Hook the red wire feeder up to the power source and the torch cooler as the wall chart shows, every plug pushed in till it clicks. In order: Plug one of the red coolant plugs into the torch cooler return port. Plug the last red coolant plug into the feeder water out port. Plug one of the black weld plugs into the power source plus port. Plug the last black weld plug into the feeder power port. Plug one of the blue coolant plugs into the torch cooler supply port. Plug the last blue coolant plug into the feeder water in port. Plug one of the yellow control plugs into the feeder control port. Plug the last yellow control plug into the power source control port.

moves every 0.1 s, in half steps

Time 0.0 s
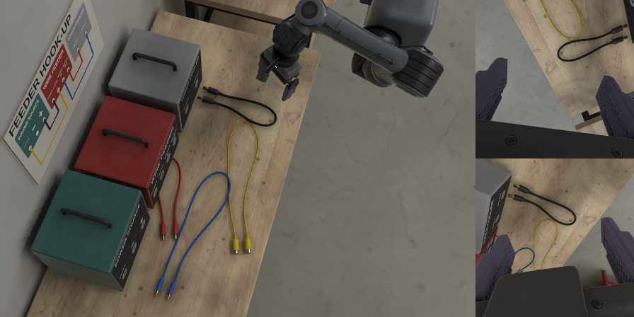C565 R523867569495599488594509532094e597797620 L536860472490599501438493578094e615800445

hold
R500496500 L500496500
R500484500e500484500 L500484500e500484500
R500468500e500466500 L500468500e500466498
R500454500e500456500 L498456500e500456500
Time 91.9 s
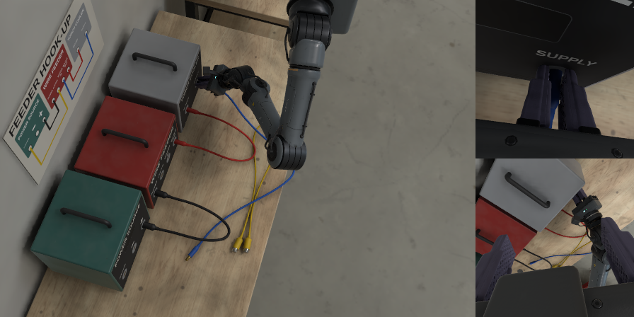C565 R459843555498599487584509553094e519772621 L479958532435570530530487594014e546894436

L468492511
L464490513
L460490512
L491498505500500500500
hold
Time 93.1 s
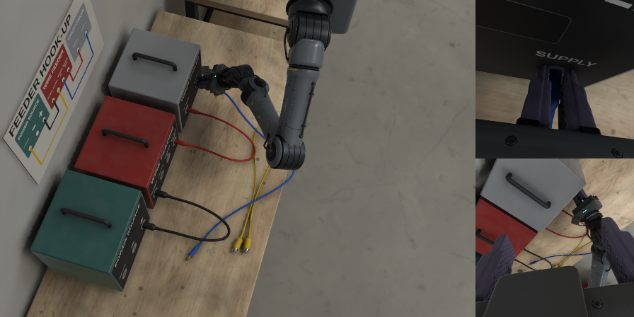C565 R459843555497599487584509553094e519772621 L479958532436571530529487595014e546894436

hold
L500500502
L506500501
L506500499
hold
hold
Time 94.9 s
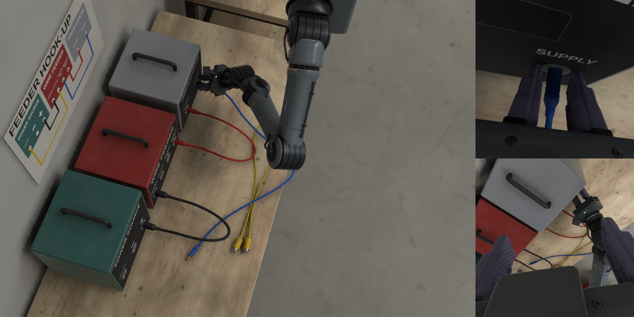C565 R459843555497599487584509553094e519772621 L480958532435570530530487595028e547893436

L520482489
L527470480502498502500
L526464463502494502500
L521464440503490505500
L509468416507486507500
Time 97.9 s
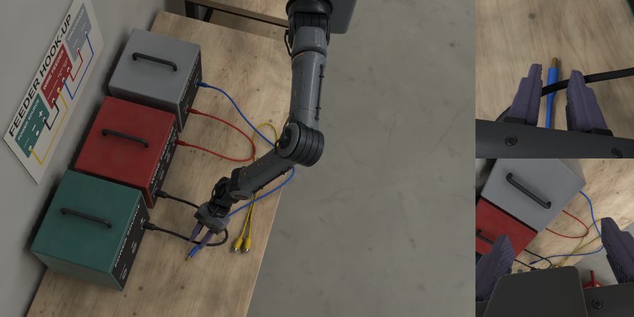C565 R459843555497599487584509553094e519772621 L482960387455569444422499563028e551843418

L502490500
L502480500
L498468498
L491462493
L481472481
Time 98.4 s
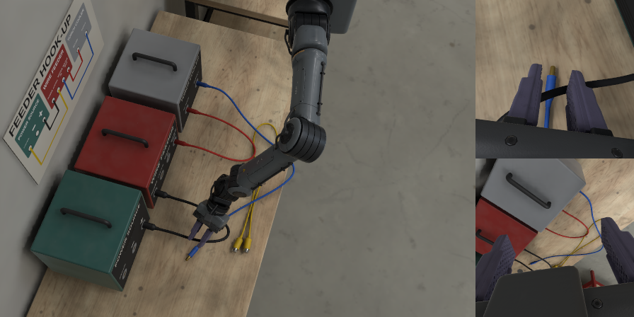C565 R459843555497599487584509553094e519772621 L480953385455569444422500563028e551837419

L474492474498498498500
L477518476
L484538485
L495554495
L502558502
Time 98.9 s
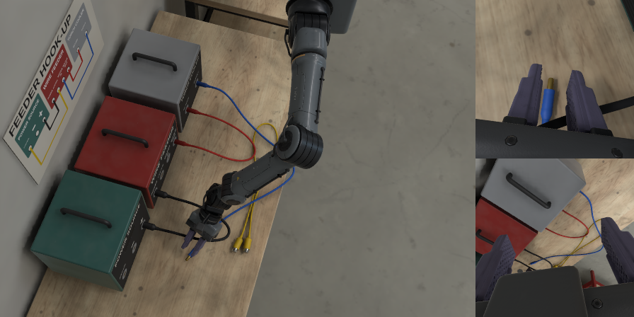C565 R459843555497599487584509553094e519772621 L476962381456570443421501562028e550847418

L507556507
L509552509
L509546509
L507538509
L507528507
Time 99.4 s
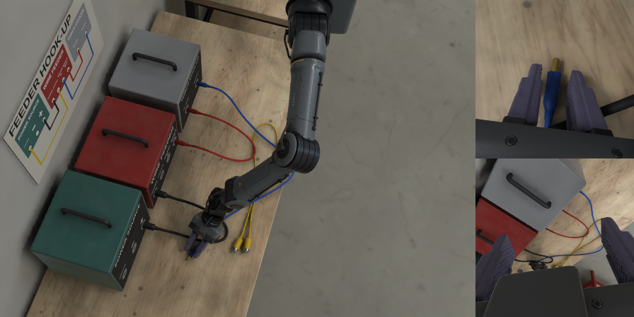C565 R459843555497599487584509553094e519772621 L477973383456569443421501562028e550859420

L505518505
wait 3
L506506503500500498472
hold
L504506503
hold
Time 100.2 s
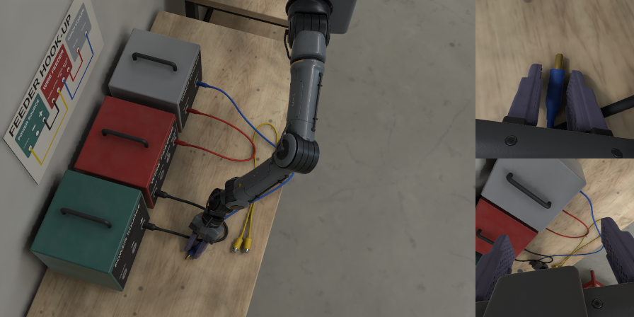C565 R459843555497599487584509553094e519772621 L477975383456570443421500561028e550861420

hold
hold
hold
hold
hold
L508496501
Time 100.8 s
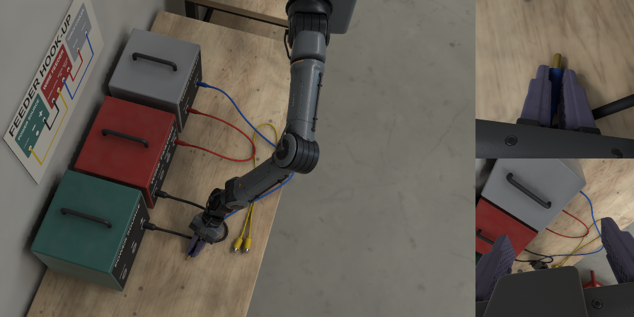C565 R459843555497599487584509553094e519772621 L477975383456570443421500561014e550861420

L512488500
L521474497500502500500
L531466495
L546462491500504500500
L556466488500506500500
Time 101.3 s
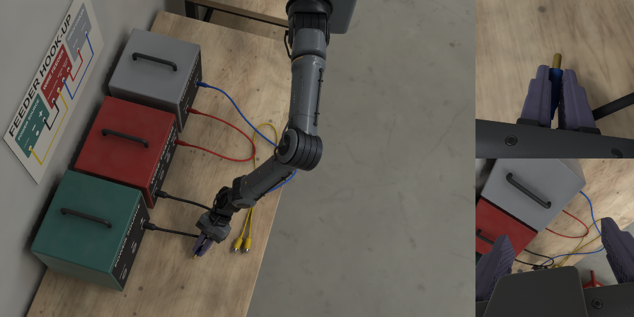C565 R459843555497599487584509553094e519772621 L485968382455570444422500562014e551850419

L567476486500508500500
L577484487500510498500
L580488494502512498500
L575490501502512500500
L566488520504516499500
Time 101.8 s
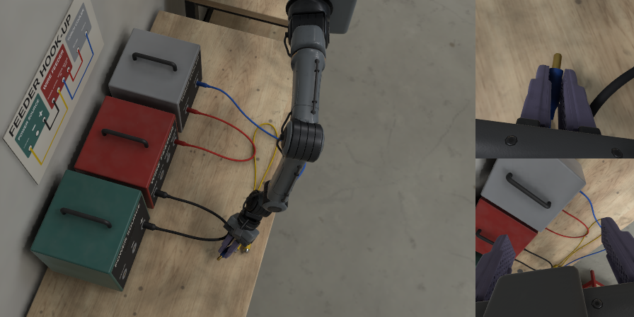C565 R459843555497599487584509553094e519772621 L505963380451571449428500570014e551838418

L558484545509520495500e504466503
L548478570513524494500e501460504
L539476591515528492500e491458507
L531476602516532490500
L521478604516534490500
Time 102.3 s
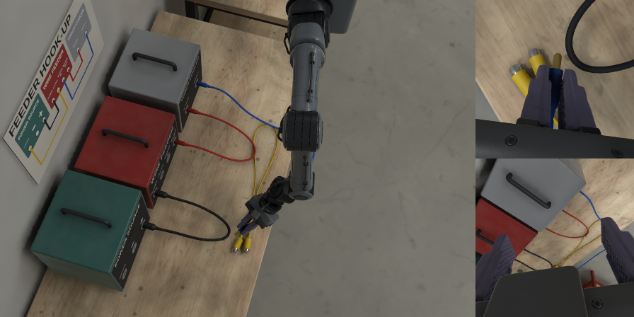C565 R459843555497599487584509553094e519772621 L518957401446579471447495585014e550827420

L497482601511536494500
L472486595505536497500
L442492590500538500500
L420494585497540504500
L411496584497540506500
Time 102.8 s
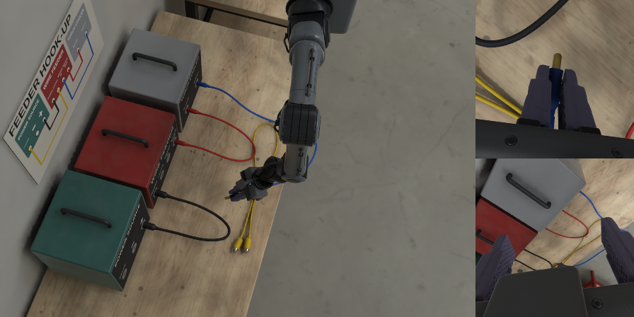C565 R459843555497599487584509553094e519772621 L507953426442581493480494598014e548822421

L407496583497542508500
L407496581497542508500
L409496577497538508500
L414500572497534508500
L424506563497530508500
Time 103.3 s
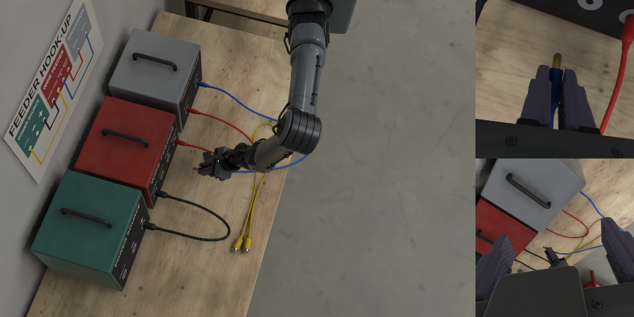C565 R459843555497599487584509553094e519772621 L482953448437576514517497598014e548830420

L434514547499522504500
L443520532500512502500
L457522520
L470520512500502500500
L479516507
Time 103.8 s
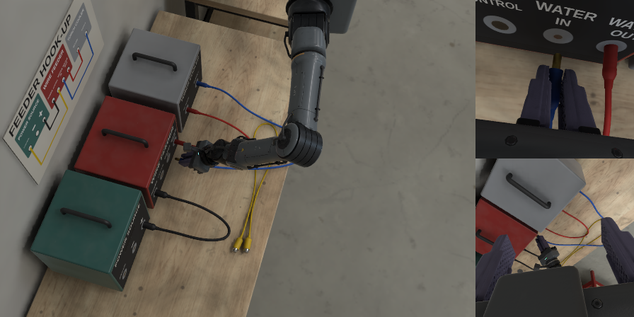C565 R459843555497599487584509553094e519772621 L467958457437575520529498596014e550845418

L487510504
L494504501
hold
hold
hold
L498498500
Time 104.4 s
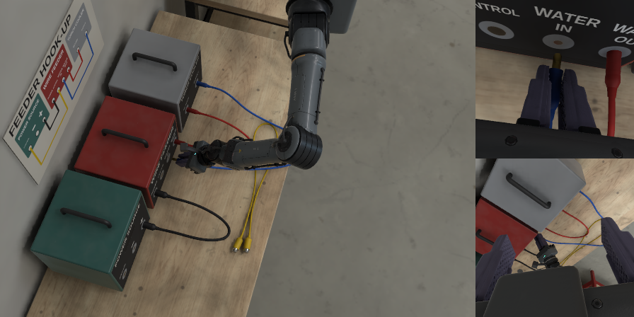C565 R459843555497599487584509553094e519772621 L466960457437575520529498596014e550848419

L494496499
L490496499
L490500500
L490500502
L489500504
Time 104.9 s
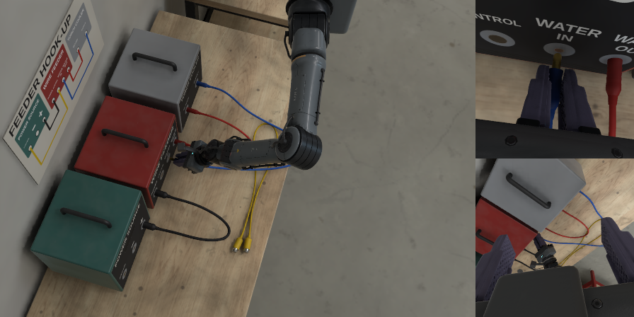C565 R459843555497599487584509553094e519772621 L464959457437575520529498596014e550849419

L489500504
L490500502
L490498502
L487498504
L483498506
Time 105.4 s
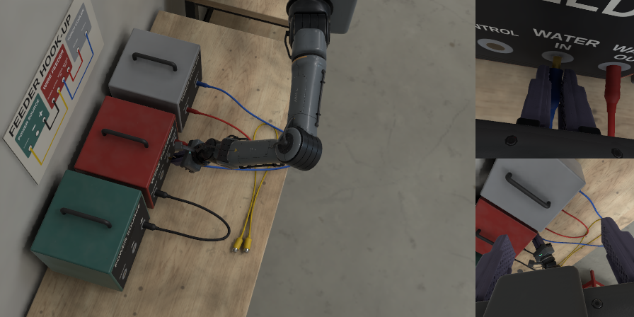C565 R459843555497599487584509553094e519772621 L461959458438575520529498596014e550851419

L483498506
L485498506
L485498506
L483496507
L479496507
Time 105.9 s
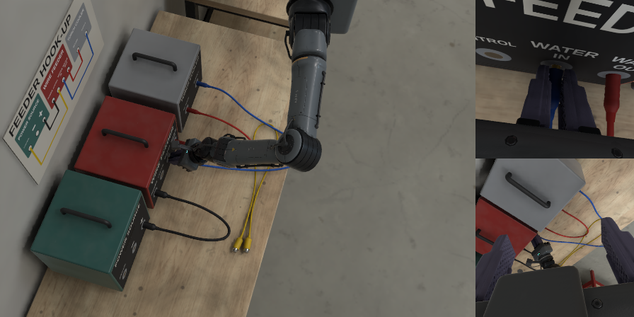C565 R459843555498599487584509553094e519772621 L459959459438576520529498596014e550853419

L476496509
L474496510
L472494510
L470494512
L466494513
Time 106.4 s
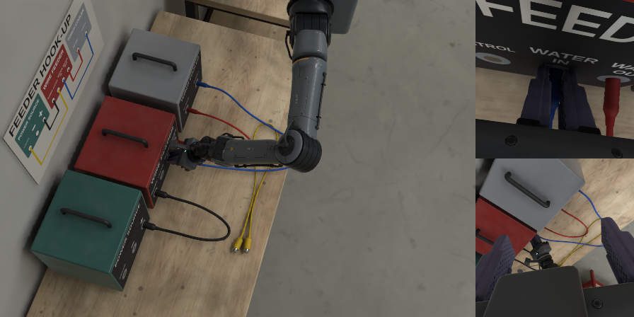C565 R459843554498599487584509553094e519772621 L458959459439577520528498596014e550855419

L461492514
L491498505500500502500
L491498505501500504500
hold
hold
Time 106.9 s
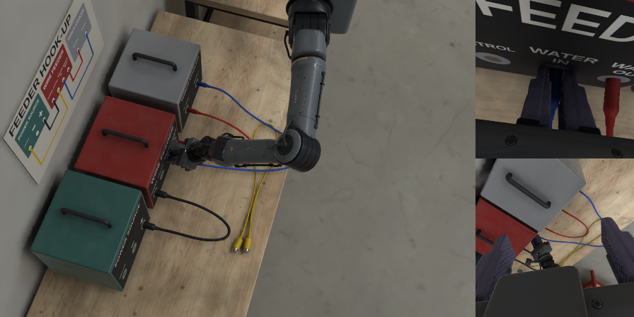C565 R459843555498599487585509553094e519772621 L458959459438576519528498596014e550854419

hold
hold
L491498505501502504500
L493500503
hold
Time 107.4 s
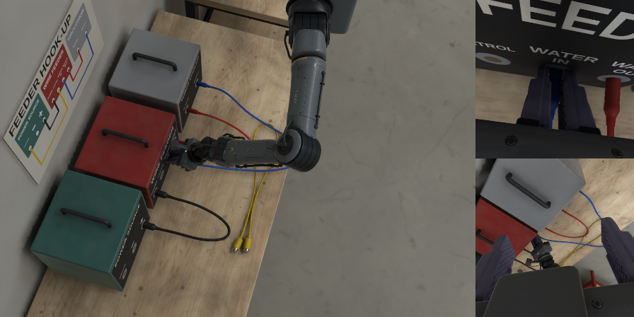C565 R459843555497599487584509553094e519772621 L458959459438576520529498596014e550854419

hold
L498498502
L502498500
L504498501
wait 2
L500500500500500500500
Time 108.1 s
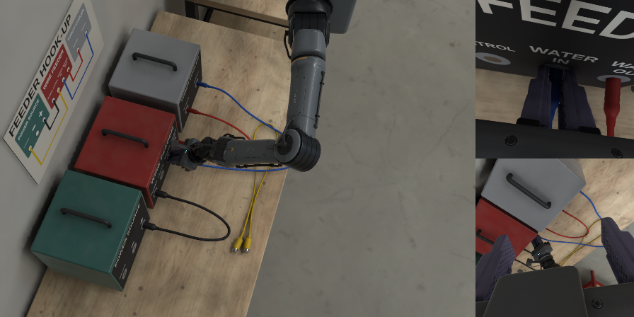C565 R459843555497599487584509553094e519772621 L458959459437575520529498596014e550853419

hold
hold
hold
L502500498500500500514
hold
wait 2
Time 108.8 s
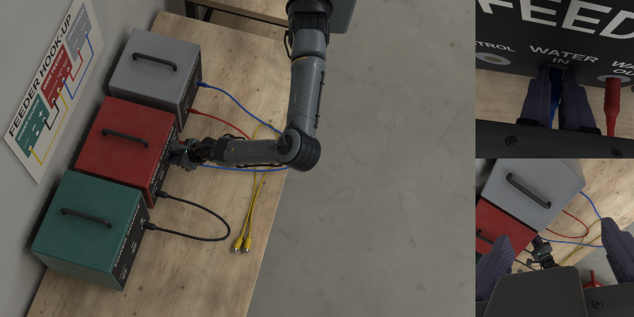C565 R459843555497599487584509553094e519772621 L458959459437575520528498596015e550853419

hold
hold
L502496500
L510488498
L522480491502500500500
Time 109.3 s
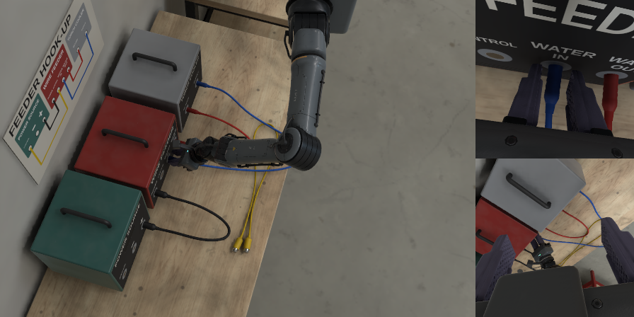C565 R459843555497599487584509553094e519772621 L460957458437575520528498596028e550851419

L533470483502496500500
L543466470500490500506
L550466453498480500500
L553472433498468500500
L553482415500458500500
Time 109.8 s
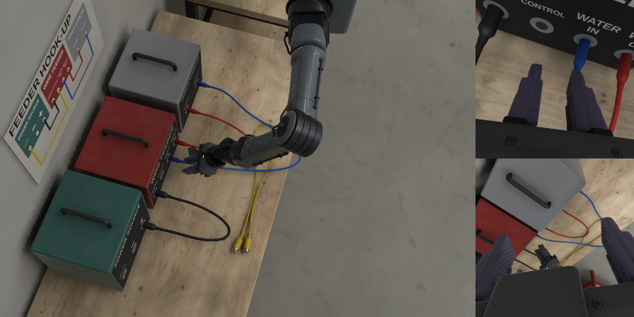C565 R459843555497599487584509553094e519772621 L472949448435575510513499599028e548831420

L553490405500452500500
L553492403498450502500
L555494403498448502500
L556498409498448500500
L557502420498450500500
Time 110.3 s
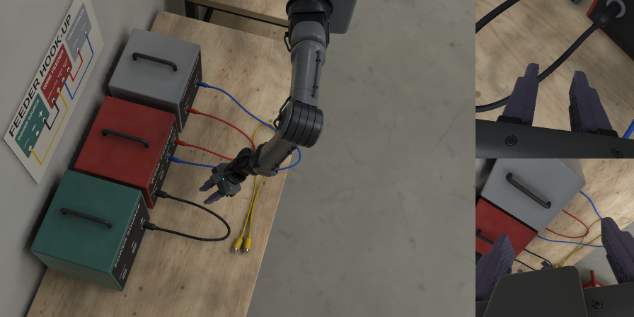C565 R459843555497599487584509553094e519772621 L487947421438575477465500594034e548822421

L559506430498448502500
L560510440497448504500
L559514446497448504500
L560518448495450503500
L560524450495450503500
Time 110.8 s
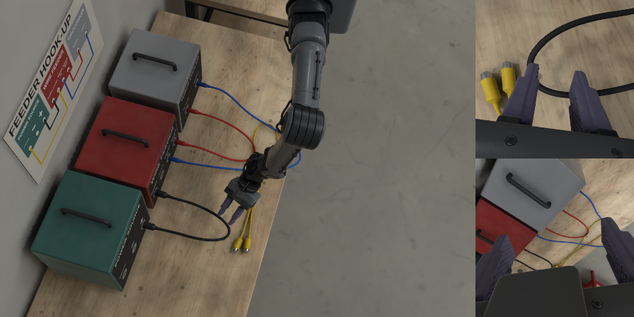C565 R459843555497599487584509553094e519772621 L506951403456572446422500562034e550824421

L555532456498454502500
L546538460498460502500
L537538471496468499500
L525530484498480500500
L514518490500490500500
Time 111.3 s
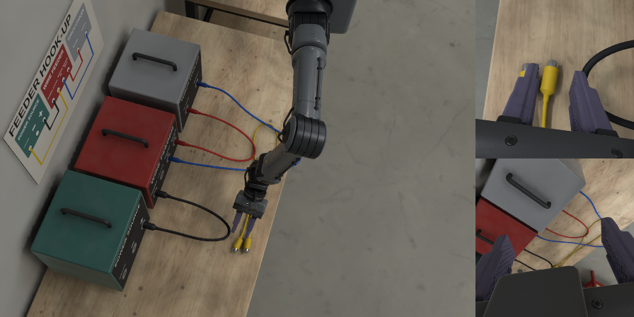C565 R459843555497599487584509553094e519772621 L516959395473570434407499538034e552833419

L507508495
L500502500500498500500
hold
L500500500
L500504498
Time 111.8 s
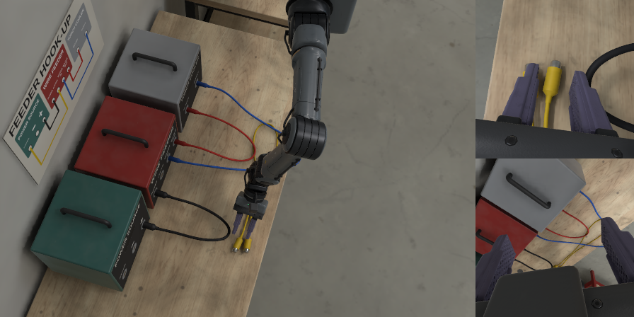C565 R459843555497599487584509553094e519772621 L516960394474570433406499535034e552834419

L497514493498502498500
L493526491500506498500
L488540484500508500500
L489550482500508500500
L491548491500506500500
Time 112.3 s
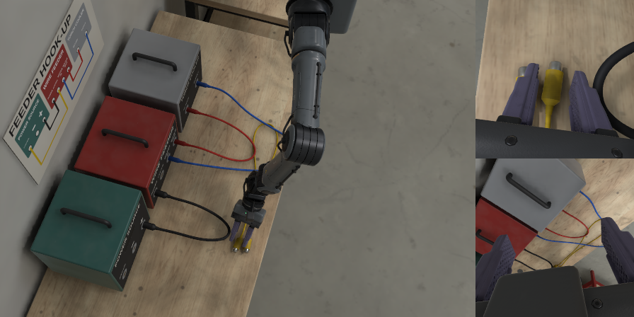C565 R459843555497599487584509553094e519772621 L514970390471570435409500541034e552843418

L497540495
L500530500
L500516500
hold
hold
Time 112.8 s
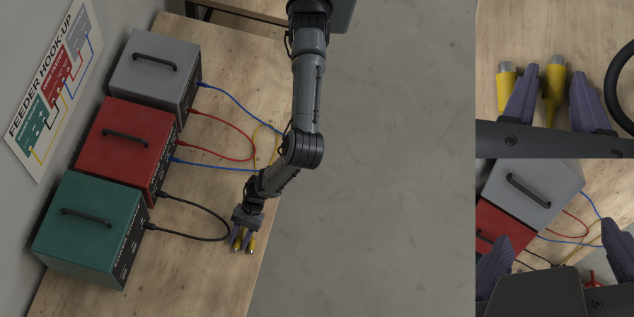C565 R459843555497599487584509553094e519772621 L514975390471570435409500541034e553850418

L500502502500500500466
hold
hold
hold
hold
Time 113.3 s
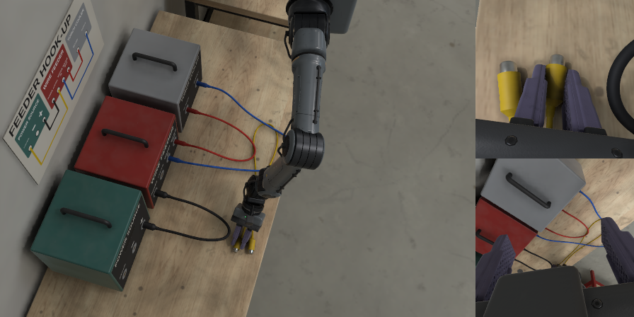C565 R459843555497599487584509553094e519772621 L514976390471570434409501541020e553850418

hold
hold
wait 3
L498490500
L498474502
L500450498
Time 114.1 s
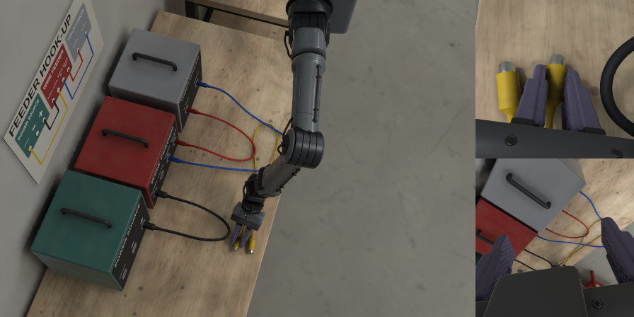C565 R459843555497599487584509553094e519772621 L514974390471570435409500541020e553847418

L500432500500502500500
L497424506500506500500
L496426514500510500500
L490442529502520502500
L486464542502532502500
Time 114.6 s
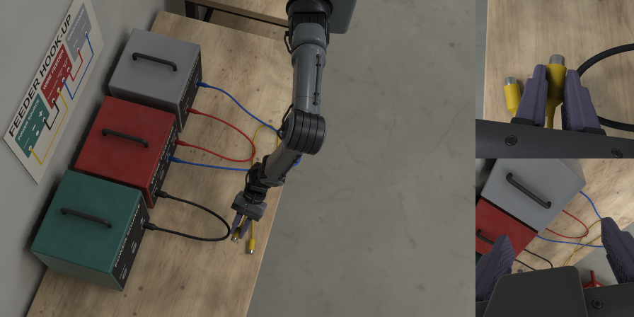C565 R459843555497599487584509553094e519772621 L512954394464570438413499549020e551828420

L483482558504544503500
L478494567503550505500
L473498569503552505500
L467500570503554505500
L456500566502554502500
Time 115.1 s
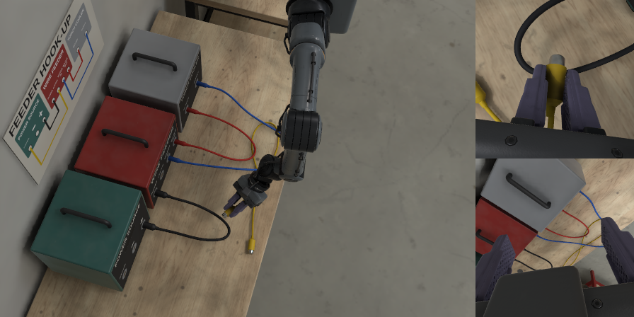C565 R459843555497599487584509553094e519772621 L506952412439571463444496583020e549828420

L442502562498554500500
L429502558496554499500
L421500557496552499500
L417500554496552499500
L419500554496552499500
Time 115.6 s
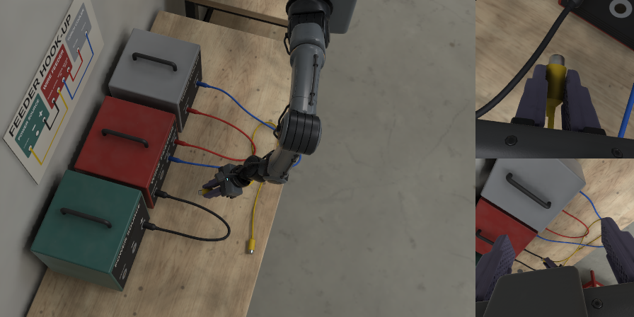C565 R459843555497599487584509553094e519772621 L486952428429570495492499600020e548830420

L423502551496548501500
L428506546496542501500
L435514539496530501500
L443520528498520500500
L455524519500510500500
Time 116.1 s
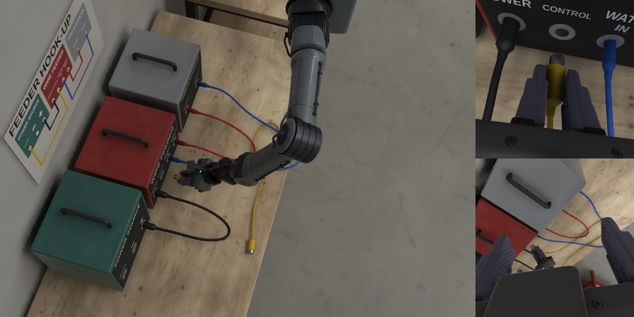C565 R459843555497599487584509553094e519772621 L466955440431570518527503596020e549840419

L464524513
L477518507
L485510504
L492504501
L498502500
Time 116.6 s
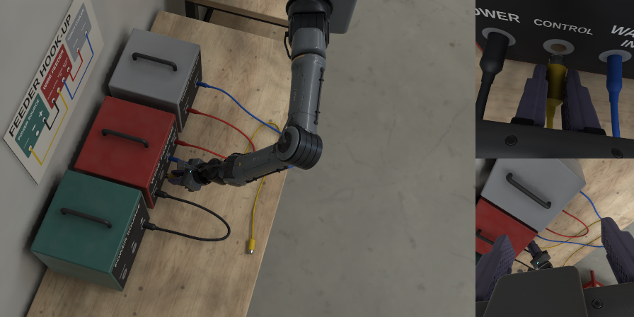C565 R459843555497599487584509553094e519772621 L460959442431570518528502596020e550849419

hold
hold
L500500500
L496500501
L491500503
L491498503
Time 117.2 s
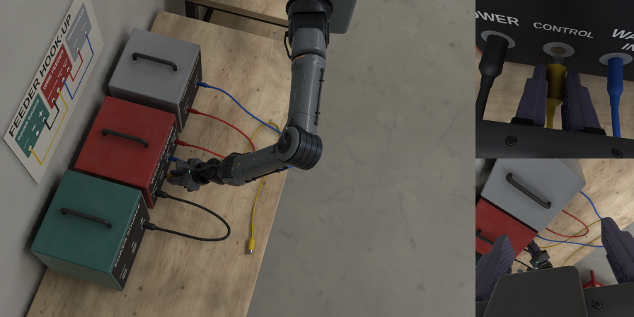C565 R459843555497599487584509553094e519772621 L459960442431570518528503596020e550849419

L491498503
L490500502
L489500504
L489498504
L490498502
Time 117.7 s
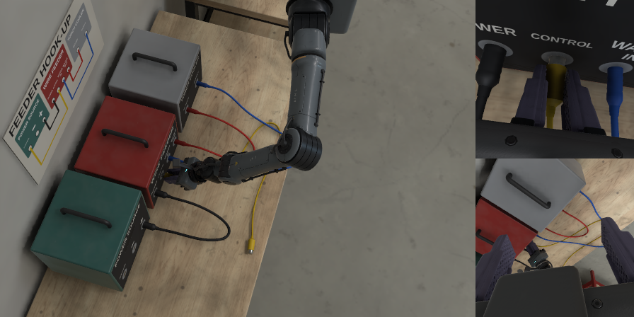C565 R459843555497599487584509553094e519772621 L457960443431570518528503596020e550851419

L487496504
L485496506
L483496506
L483494507
L478494509
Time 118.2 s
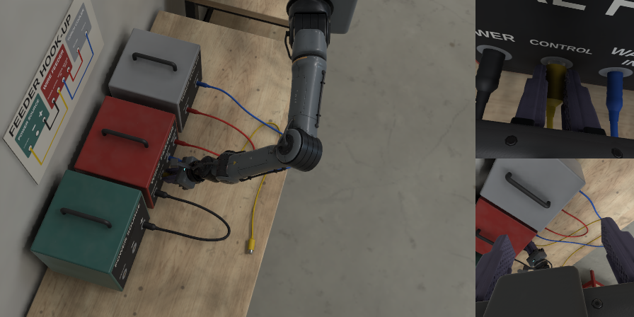C565 R459843555498599487584509553094e519772621 L455960443432571518528503596020e550852419

L476494509
L472494510
L470492512
L472492512
L468490513
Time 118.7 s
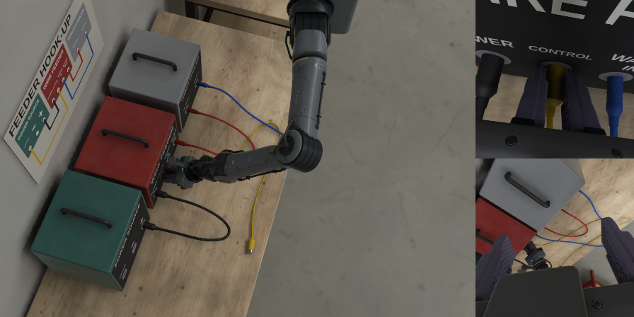C565 R459843554498599487584509553094e519772621 L454960444432571518528503596020e550854419

L463490515
L459490516
L455490517
L489496504501500504500
hold
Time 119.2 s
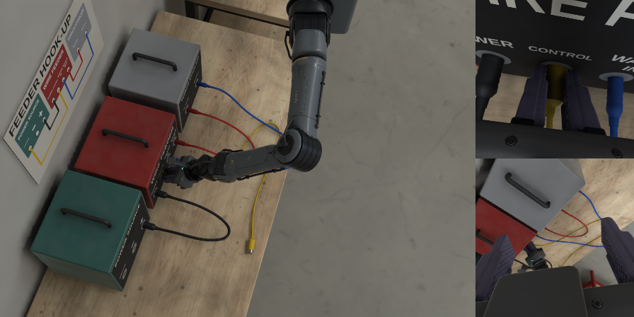C565 R459843555497599487585509553094e519772621 L454960444433572517528503596020e550853419

hold
hold
hold
hold
L489494506503502507500
